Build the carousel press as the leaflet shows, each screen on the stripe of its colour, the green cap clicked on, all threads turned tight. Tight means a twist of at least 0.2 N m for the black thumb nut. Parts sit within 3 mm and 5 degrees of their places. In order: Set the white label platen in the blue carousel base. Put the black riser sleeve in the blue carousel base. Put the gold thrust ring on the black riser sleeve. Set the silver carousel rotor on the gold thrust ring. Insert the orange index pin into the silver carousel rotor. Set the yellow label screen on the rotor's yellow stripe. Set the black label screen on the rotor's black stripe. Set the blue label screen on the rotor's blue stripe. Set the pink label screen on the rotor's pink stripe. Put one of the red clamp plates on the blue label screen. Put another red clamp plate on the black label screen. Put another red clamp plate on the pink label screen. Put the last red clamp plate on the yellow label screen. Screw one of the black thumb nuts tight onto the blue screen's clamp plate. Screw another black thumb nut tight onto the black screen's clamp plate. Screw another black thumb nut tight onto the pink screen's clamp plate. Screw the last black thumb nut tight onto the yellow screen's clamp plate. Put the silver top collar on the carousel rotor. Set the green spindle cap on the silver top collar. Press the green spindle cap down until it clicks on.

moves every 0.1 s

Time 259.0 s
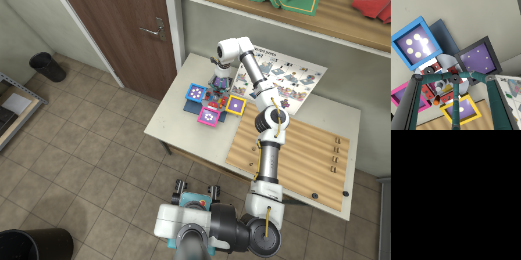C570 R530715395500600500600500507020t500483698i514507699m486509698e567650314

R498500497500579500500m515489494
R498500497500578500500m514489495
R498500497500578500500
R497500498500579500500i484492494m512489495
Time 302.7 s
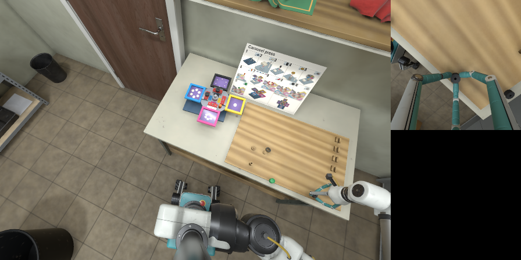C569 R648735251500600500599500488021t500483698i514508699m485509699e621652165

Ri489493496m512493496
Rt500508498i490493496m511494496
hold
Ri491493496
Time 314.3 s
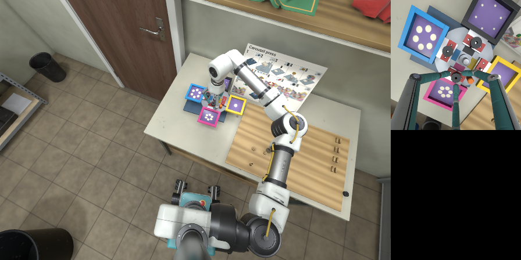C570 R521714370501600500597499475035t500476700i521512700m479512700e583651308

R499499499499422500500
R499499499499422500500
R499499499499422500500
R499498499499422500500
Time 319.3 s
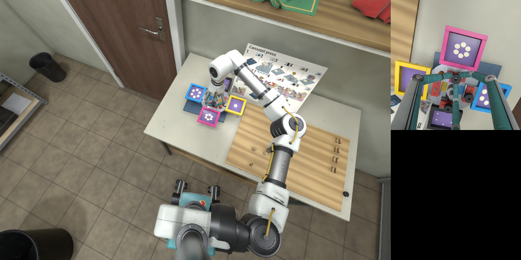C570 R521714370500600500421500561020t500484698i514508699m485509699e583653308

hold
hold
hold
R499497499500496500500t500504499i493498498m507496498
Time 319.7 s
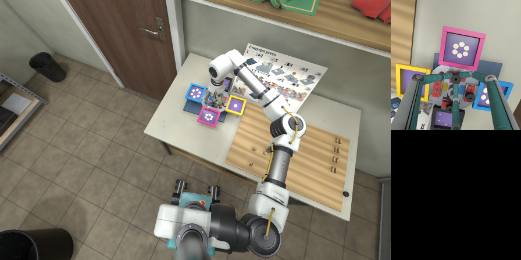C570 R521714370501600500423501564020t500484698i514508699m485509699e583653308

R499496499500489500500t500499500i499500500m500500501
R499496499500469500500i501500500m499500500
R499496499500450500500t500499500i501501500m499501500
R499498499500435500500t500499499i502501499m499501499
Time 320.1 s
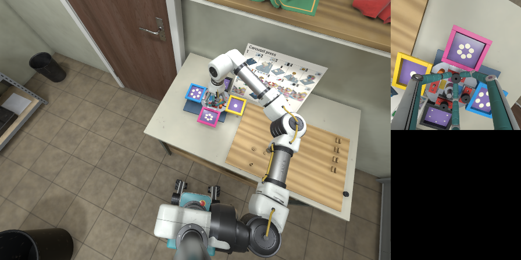C570 R521714370501600500408501540025t500482699i516509700m483509700e583653308

R499499499499429500500t500498500m498502500
R499499499499427500500i502500500
R499499499499426500500i502501501
R499499499500426500500t500498501
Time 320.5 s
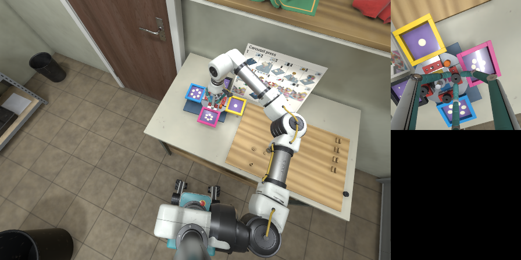C570 R521714370501600500408501461029t500480699i518510699m481511700e583652308

R499499499500426500500t500498501i502501500
R499499499500426500500t500498501
R499499499499426500500
R499499499499426500500t500499500
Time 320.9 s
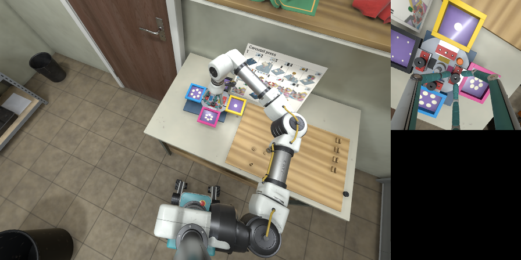C570 R521714370501600500468500405032t500478700i520511699m481511700e584652308

R499499499499426500500
R498499499500426500500
R498499499500426500500
R499499499500426500500
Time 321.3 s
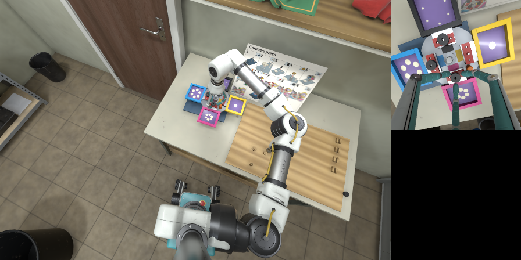C570 R521714370501600500540499408032t500477700i520511699m481511700e583652308

R499498499499426500500
R499498499499426500500
R499498499499427500500
R499499499500427501500
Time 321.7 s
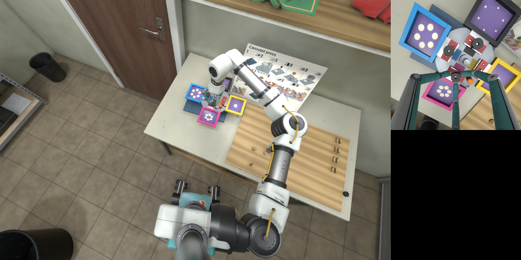C570 R521714370501600500598499478032t500477700i520511699m481511700e583651308

R499499499500426501500
R499499499499426500500
R499499499499426500500
R499499500499426500500
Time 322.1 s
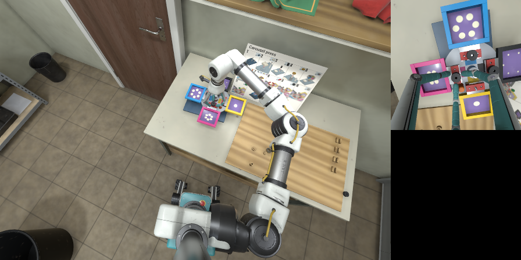C570 R521714370501600500581500558032t500477700i520511699m481511700e583651308

R499499500500426500500
R499499499500426500500
R499499499500426500500
R499500499499426500500
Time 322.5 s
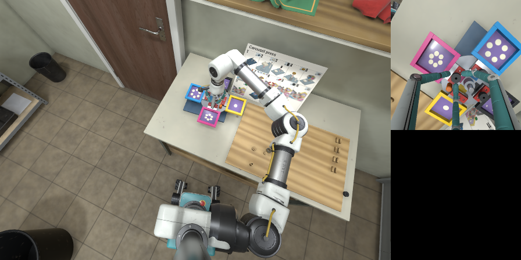C570 R521714370501600500511500599032t500477700i520511699m481511700e584651308

R499501499499430500500
R499501499499450500500
R499500499500472500500
hold
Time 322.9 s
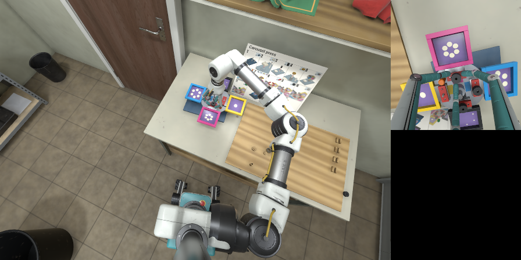C570 R521714370501600500450501587032t500477700i520511699m481511700e584651308

R499499499
hold
hold
R499499499500501500500t500505500i496498500m505497500
R499499499500502500500
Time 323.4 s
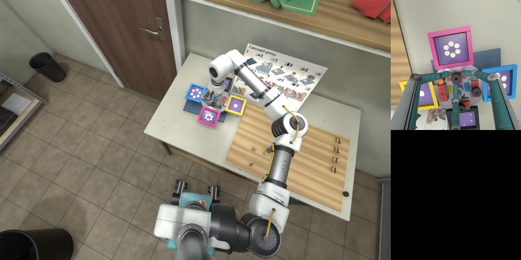C570 R521714370500600500448500585032t500477700i520511699m481511700e584651308

R499499499500504500500t500505500i496498500
R499499499500509500500t500502499i498499499m504498498
R499499499500527500500t500505498i493496498m509495497
R499499499500548500500t500504498i494497498m508495497
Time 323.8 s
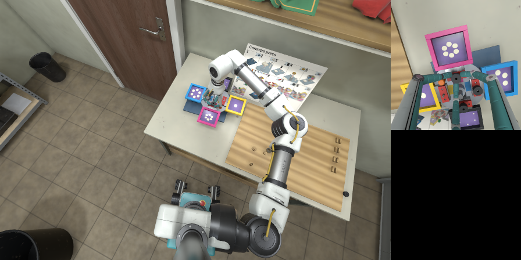C570 R521714370500600500454500589024t500483699i517509699m484509700e584651308

R498498499501564499500t500505498i491496497m509494496
R498498498501571499500t500506498i490497497m509493496
R498498498501574499500t500507498i489496496
R498498499501574500500t500508498i488496496m511492496
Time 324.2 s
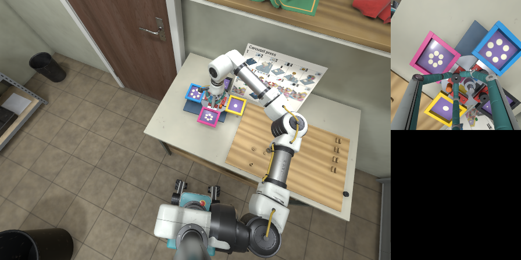C570 R521715370501600500521500598022t500483698i516508699m486509699e583651308

R499498499501574500500
R499498499501574500500i488495496
R499498499501575500500e500499500
R499498499501575500500
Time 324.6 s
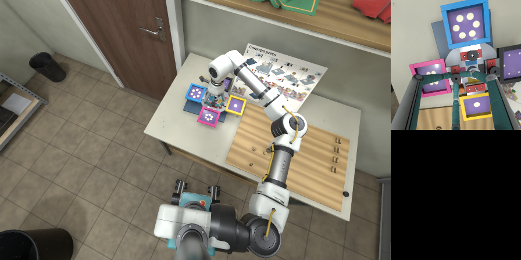C570 R521715370501600500592499540021t500484699i516508699m486508699e584652308

R499498499501574500500
R499498499500574500500t500507498i488496496m510493496
R499498499500574500500
R499498499500575500500
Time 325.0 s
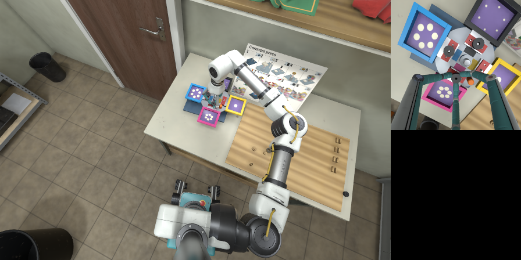C570 R521715370500600500595499468021t500484699i516508699m486508699e584652308

R499498499501574499500
R500498499501574499500i489497497m509493497
R500498499501574499500
R500498499501575500500
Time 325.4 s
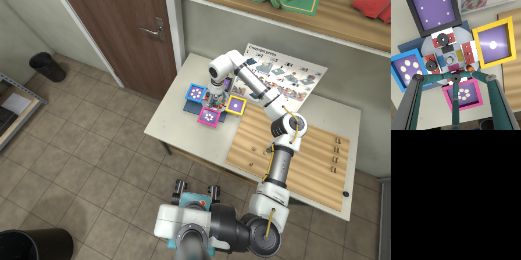C570 R521715370501600500539500408021t500483699i516508699m485508699e584652308

R499498499501575500500
R499498499500574500500
R499498498500574500500t500506498i491497497m510494496
R499498498500574500500
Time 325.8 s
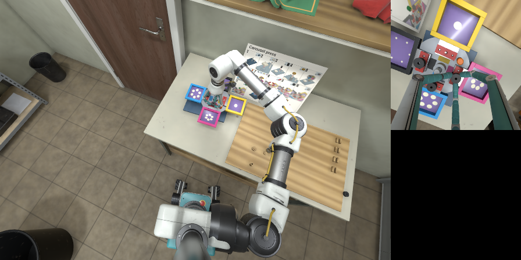C570 R521715370500600500448500415021t500483699i515509699m485508699e584653308

R499498498501574499500
R499498498501574499500t500507498i490496497m511494496
R499498499500574500500t500509497i488495496m513492495
R499498499500575500500t500510497i486494495m515491494
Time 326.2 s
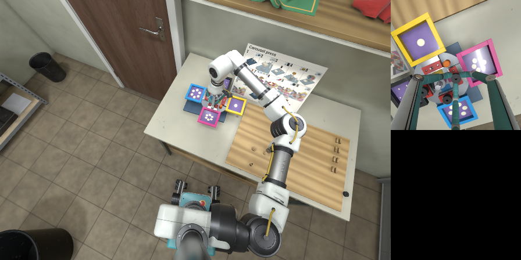C570 R521715370501600500402501482021t500483699i515508699m485508699e584653308

R499498499500575500500t500511497i486493495m516491494
R498497498501571500500t500508497i488494495m513493495
R498497498501551500500t500506498i490496496m510494496
Ri490496497
